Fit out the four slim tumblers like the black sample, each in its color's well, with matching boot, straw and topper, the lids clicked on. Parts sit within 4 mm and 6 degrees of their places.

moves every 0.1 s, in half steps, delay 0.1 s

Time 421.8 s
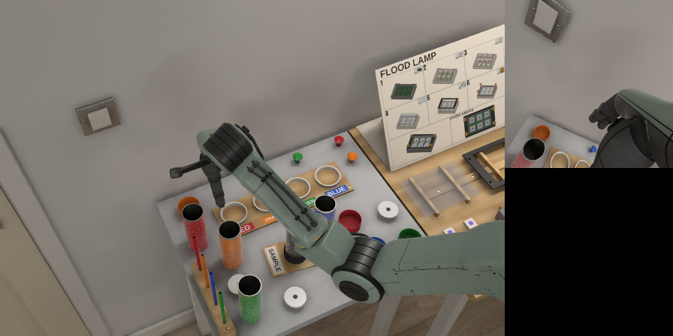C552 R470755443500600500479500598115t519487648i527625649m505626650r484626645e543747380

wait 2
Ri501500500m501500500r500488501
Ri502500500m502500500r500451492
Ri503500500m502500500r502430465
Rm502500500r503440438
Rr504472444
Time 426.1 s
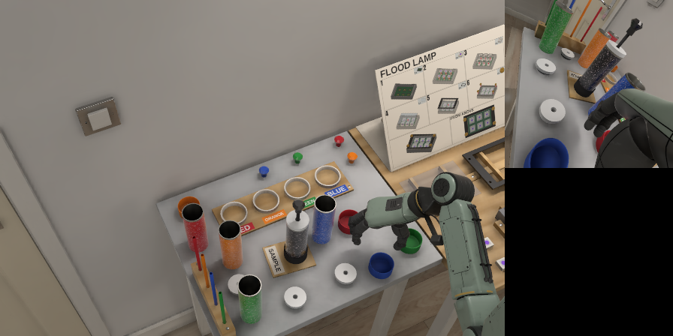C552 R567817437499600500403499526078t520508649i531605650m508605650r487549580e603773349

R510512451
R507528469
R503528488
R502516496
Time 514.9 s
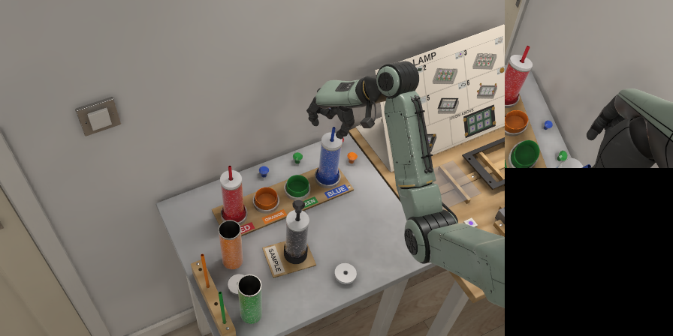C552 R535778495495600508415492552030t520522649i519591650m508552589r487549579e585773412

R419566495517476492500
R430572514519476492500
R438576531519476492500
R440578534519476492500
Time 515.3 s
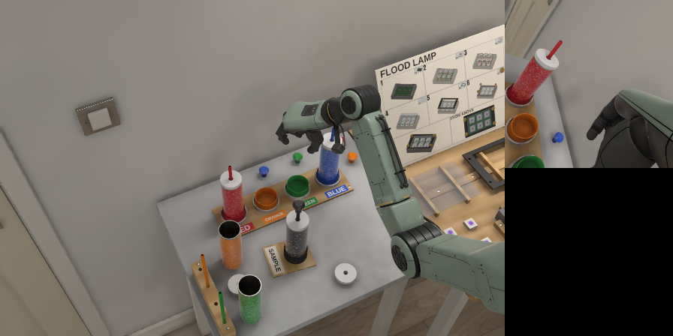C552 R518792494499598519407492535030t520522649i519591650m508552589r487549579e578776406

R437576529521476494500
R435578521519476495500
R439574513516480495500
R455564505512486496500
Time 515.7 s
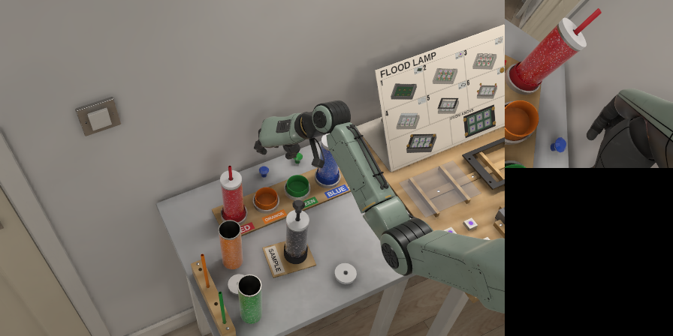C552 R504810501500595532401495516030t520522649i519591650m508552589r487549579e572773407

R477546503507492499500
R491524502504496502500
hold
hold
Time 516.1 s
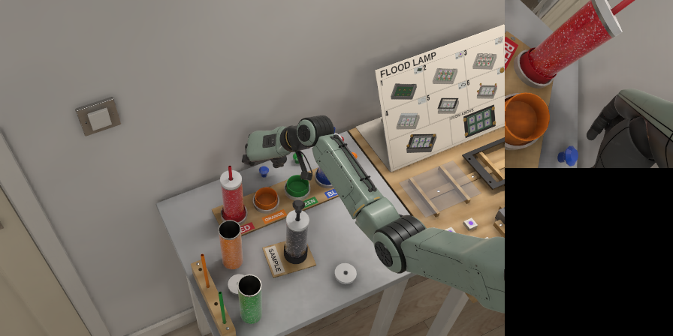C552 R497820502500593537400496509030t520522649i519591650m508552589r487549579e569772408

hold
hold
R503508500t500505500i500496500
R503518500t500506500i500495500
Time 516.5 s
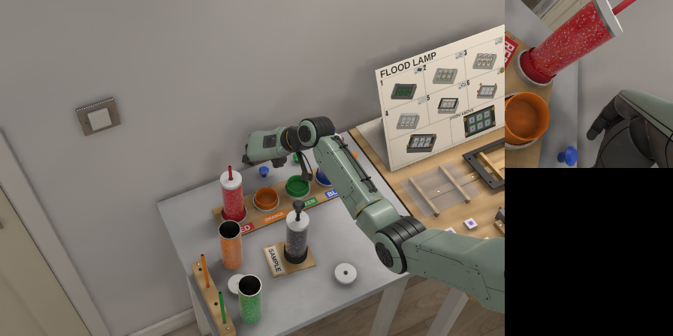C552 R497820502499593537400496509030t520522649i519591650m508552589r487549579e570772407

R500524500t500506500i500495500
R500526500t500505500i500494500
R500522500t500505500i501494500
R500516500t500505500i501494500
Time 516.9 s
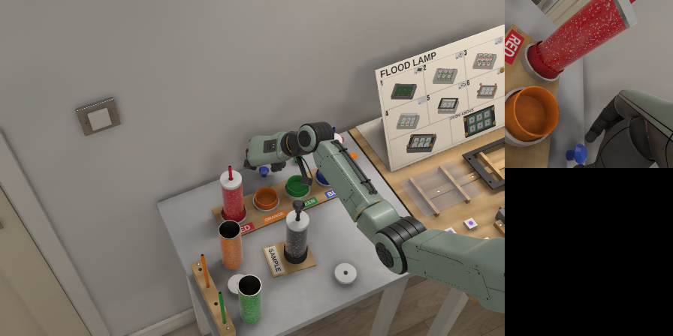C552 R497826502499593537400496509020t520529649i520585650m508552589r487549579e570772407

R500508500t500505500i501494500
Rt500506500i500494500
Rt500505500i500494500
Rt500502499i500497499
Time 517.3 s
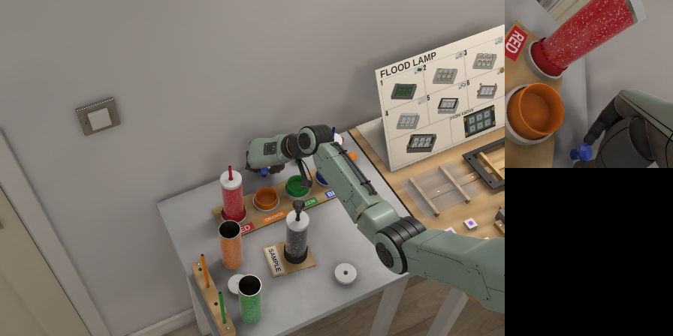C552 R497827502499593537400496509012t520534649i521579651m508552590r487549579e570772407

Rt500506498i501494498m500500498r500500498
Rt500508497i501492497m500500496r500500496
R500494500
R505468496t501509498i501492498m500500496r500500496
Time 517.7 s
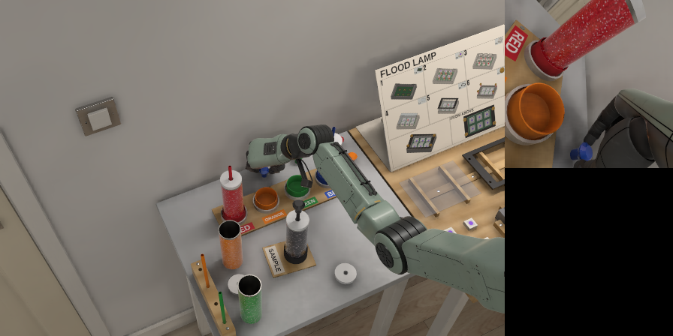C552 R497827502499593537400496509011t520535649i521578650m508552587r487549577e570772407

R512438493m500500496r500500497
R524418486r500500497
R538410478t500508498m500500496r500501497
R543408477
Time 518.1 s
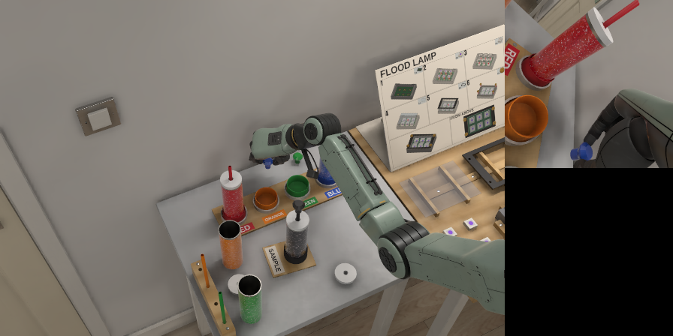C552 R501813499499593538400495509011t520535649i521578650m508553583r487549573e572774406

R541406481m500500496r500501497
R539404488499500498500
R539402495m500500497r500501497
R548408500
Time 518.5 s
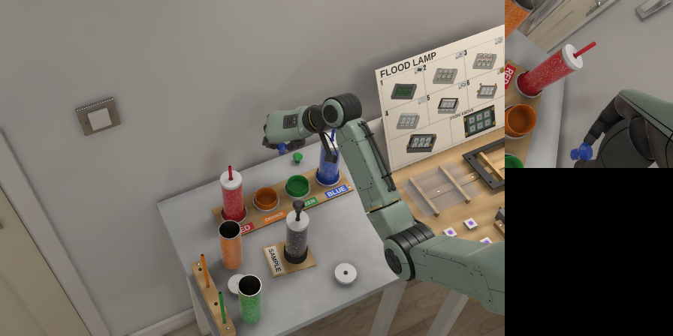C552 R510792496499592538400495509011t520535649i521578650m508553578r487550569e575776405

R564418503m500501498r500501498
R576428506
R586438506
R589452504
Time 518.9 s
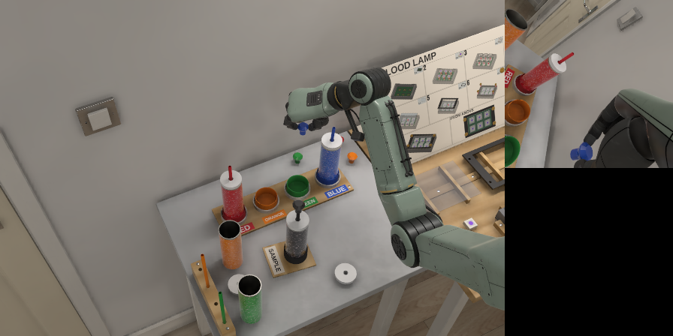C552 R524775496499592538400495509011t519535649i521578650m508554576r487551567e579772411

R585460504
R562478502
R538494500
R517502502
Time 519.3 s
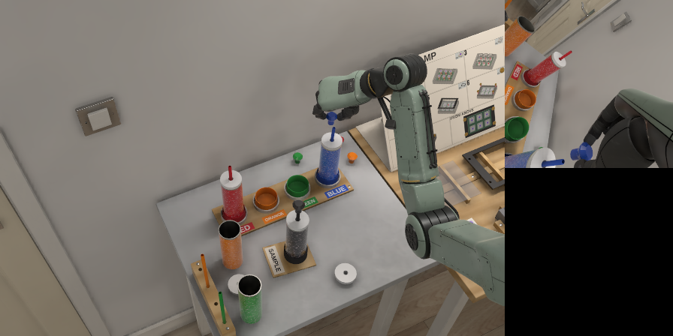C552 R540768497499592538400495509011t519535649i521578650m508554576r487551567e586771415

hold
R500500500
hold
R502502499
R502508499
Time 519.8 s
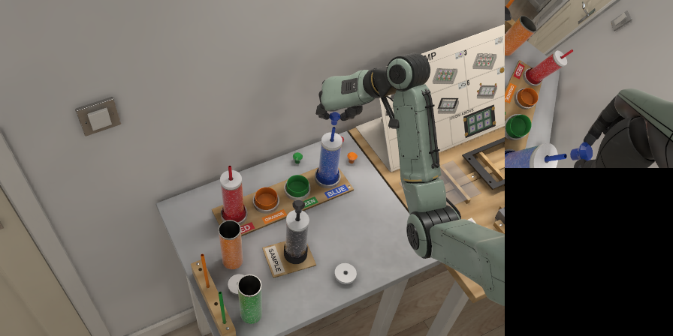C552 R541768497499593538400496509011t519535649i521578650m508554576r487551567e587771415

R503516498
R503518498
R500514500
R498512501
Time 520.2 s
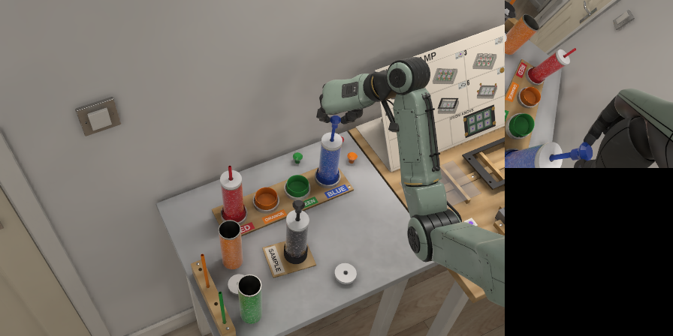C552 R542771497499593538400496509011t519535649i521578650m508554576r487551567e588773413

R498514501
R500514500
R500512500
R498510501
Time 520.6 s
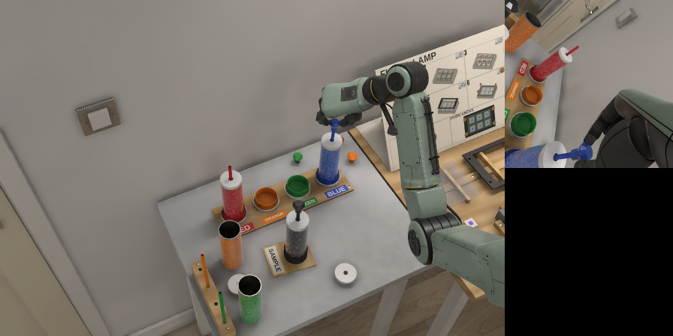C552 R542774497500593538400496509011t519535649i521578650m508554576r487551567e588774412

R498508501
R500504500
hold
hold
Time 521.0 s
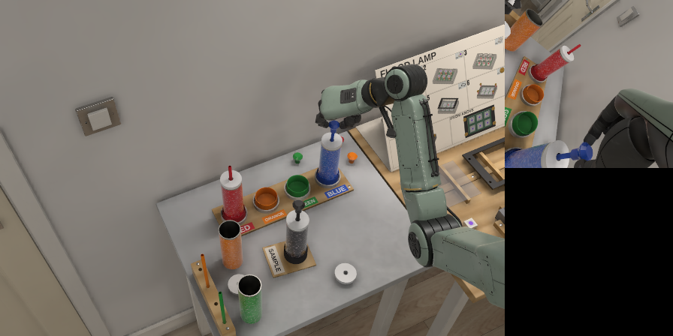C552 R541776497499593538400496509011t519535649i521578650m508554576r487551567e588774411

Rt501504499i501496499
Rt499500500i500499500
Rt500499500i500501500
hold
Rt501499500i500501500
Ri500501500
Rt500495500i499505500m500500501r500500501
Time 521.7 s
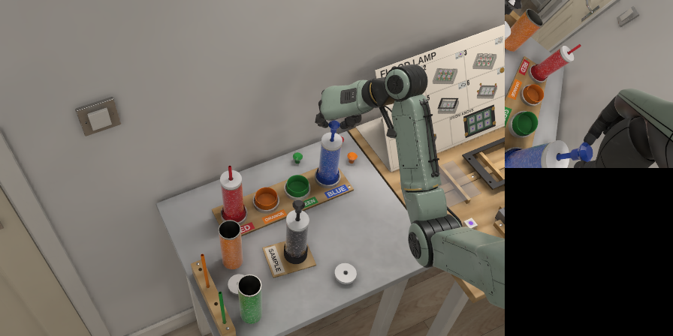C552 R542776497499593538400496509014t519533649i521580650m508554576r487551567e588774411

Rt500491500i499508500m500499506r500498506
Rt500490500i499509500m500500507
Rm500500507r500499506
Rm500500507r500499507
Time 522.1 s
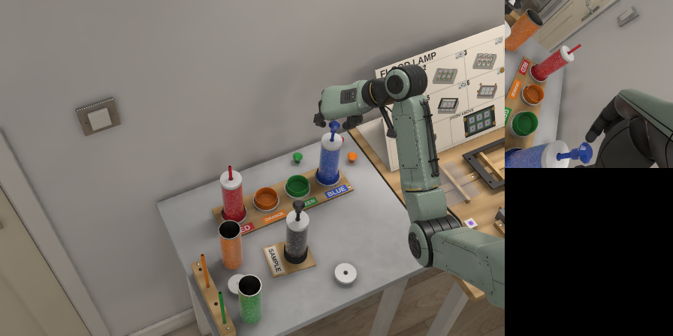C552 R542776497499593538400496509025t520525649i520587650m508553581r487549572e588774411

Rm500499506
Rm500500503
Rm500500502r500500502
hold
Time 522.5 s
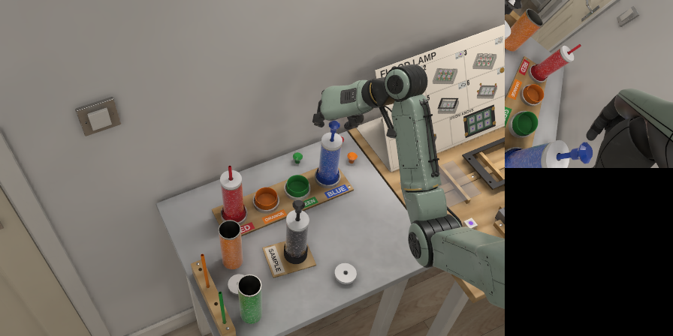C552 R542776497499593538400496509030t520522649i520590650m508552589r487548579e588774411

hold
R500488500
R500468500
R508460514
R524470534502502499500
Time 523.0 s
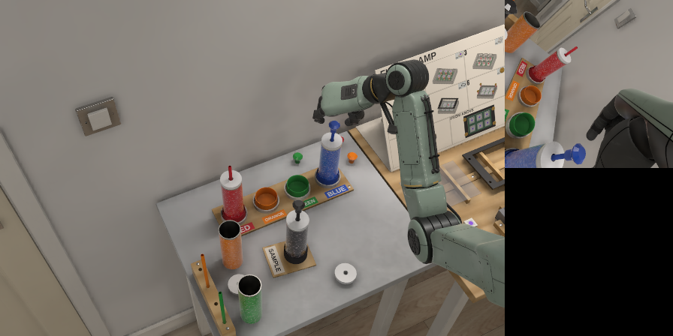C552 R542771497499593538400496509030t520522649i520590650m508552589r487548580e588773413

R539490553504506499500
R548510564507508499500
R547536563509508498500
R533566548509508498500
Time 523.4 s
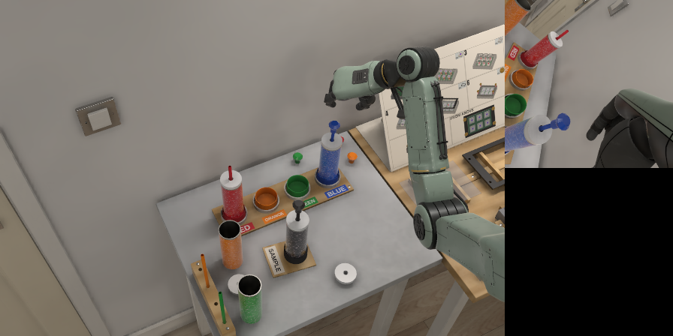C552 R551771510502591541401496513030t520522649i520590650m508552589r487548580e591769418

R518590539510510497500
R504600538512510499500
R496606537512510499500
R491604537512510499500
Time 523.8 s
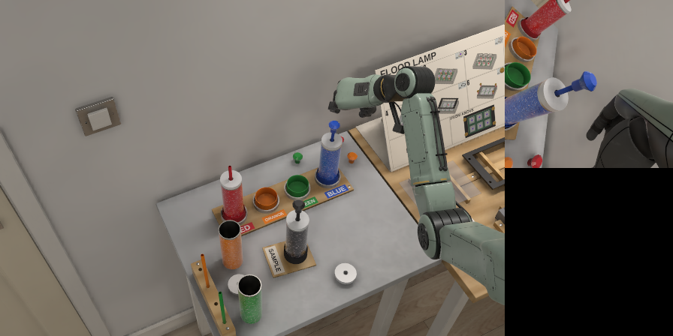C552 R554790519506588546402496520030t520522649i520590650m508552589r487548580e593773414

R492604535512508499500
R489602531509506498500
R490592523507504499500
R496572514
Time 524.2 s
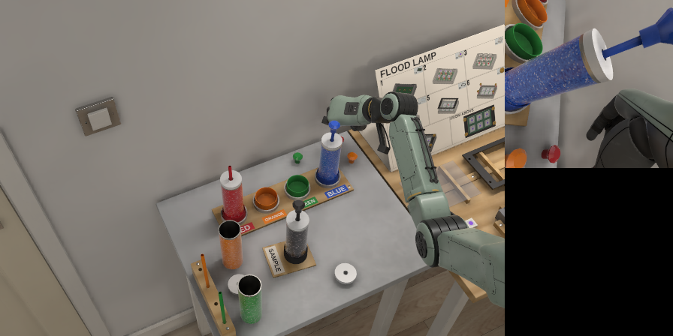C552 R552812527510586551403497525030t520522649i520590650m508552589r487548580e592775411

R498546504
hold
R499504498
hold
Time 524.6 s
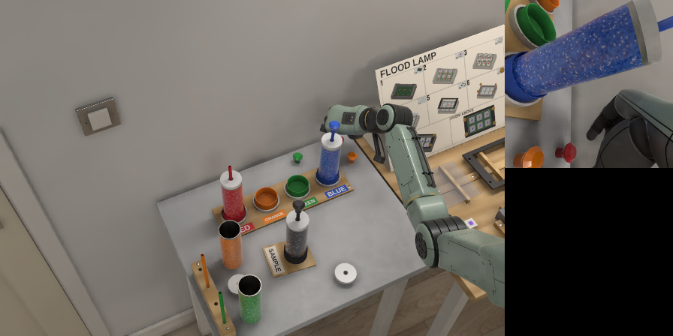C552 R552820529510585552403496525030t520522649i520590650m508552589r487548580e592775411

hold
R497508500t500504500i500496500
R497516500t500505500i500494500
R499524498t500505500
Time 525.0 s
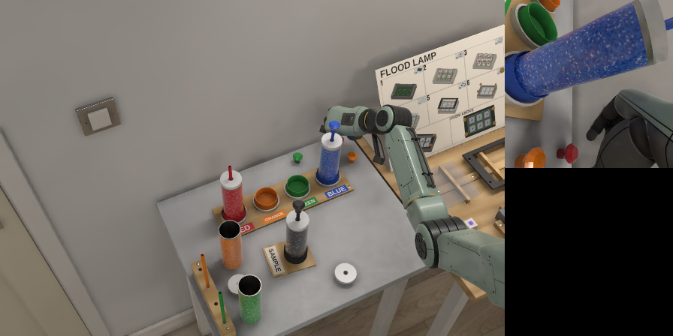C552 R552822529510585552403496525027t520524649i520588650m508552589r487548580e592775411

R500526500t499504500i500494500
R500524500t500504500i501494500
R500516500t500504500i501494500
Rt500504500i500494500
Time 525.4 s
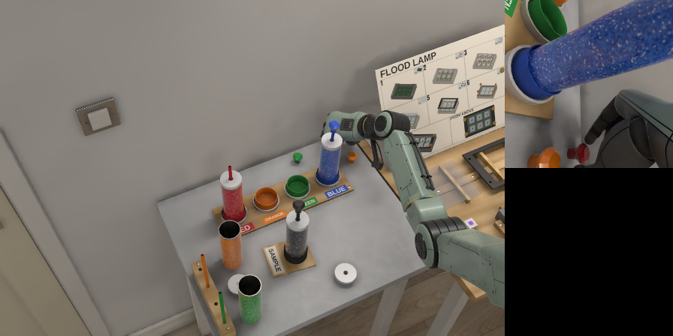C552 R552827529510585552403496525018t519529649i520581650m508552589r487548580e592775411

R500502500t500504500i500494500
Rt500504500i500494500
Rt500501500i500498500
Rt501505499i501495498m500500499r500500499
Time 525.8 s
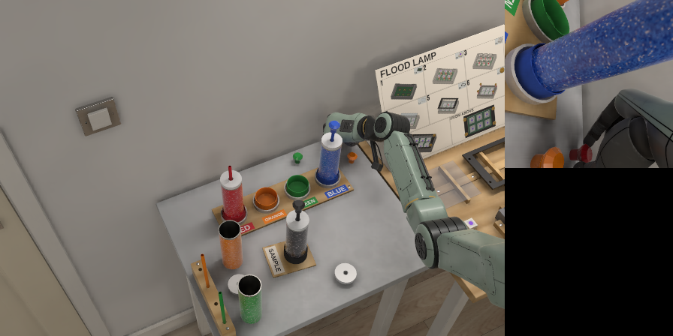C552 R552828529510585552403496525013t519532649i521576651m508552589r487548580e592776411

Rt501508498i502492497m500500496r500500496
R500494500i501492498
R500466500t501509498i501492498m500500496r500500496
R499434498m500500496r500500497
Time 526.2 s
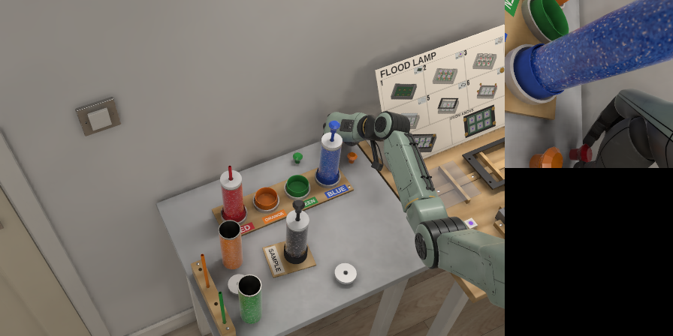C552 R552826529510585552403496525012t520533649i521575650m508553586r487548576e592776411

R495412494m500500496r500500497
R490400490m500500496r500500497
R483398485m500500496r500501497
R478400479
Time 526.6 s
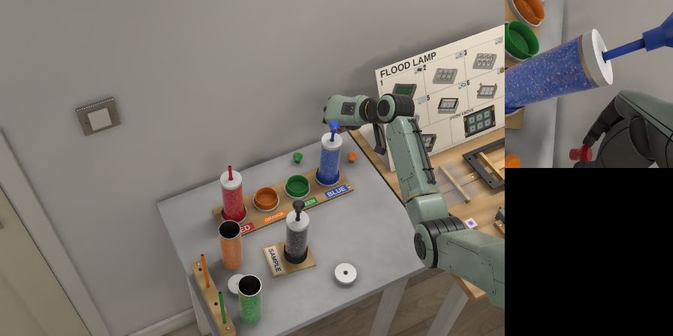C552 R550806527510584553403495525012t520533649i521575650m508553581r487548572e591775411

R472404471m500500497r500501497
R466406463
R457414455m500501497r500501498
R451424447
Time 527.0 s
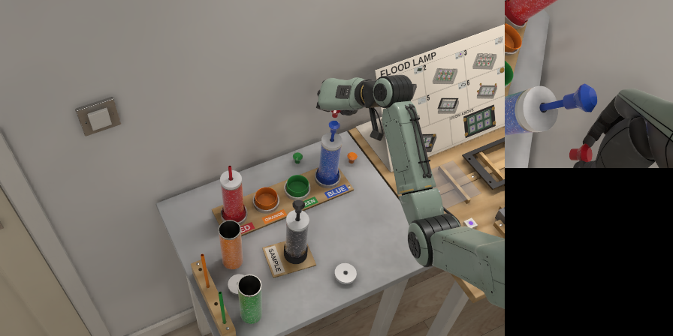C552 R544786520510584553403495525012t520533649i521575650m508553577r487550569e588774411

R443434440r500502499
R437444435
R433456431
R429464429
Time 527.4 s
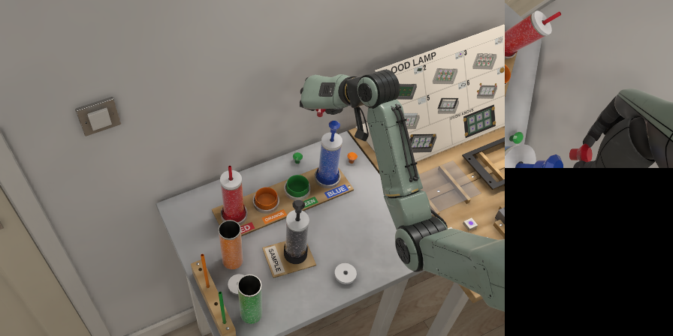C552 R531772506510584553403495525013t520533649i521575650m508554576r487552568e581774409

R428472427
R426480428
R425486437
R422492447
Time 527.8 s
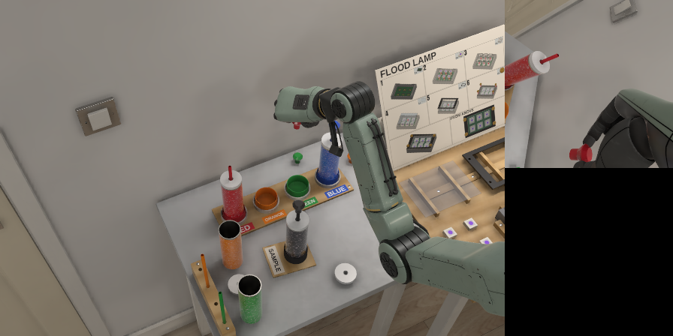C552 R515766490510584553403496525013t520533649i521575650m508554575r487552568e572776404

R416500454
R411508458
R409506452
R410502446500500500500
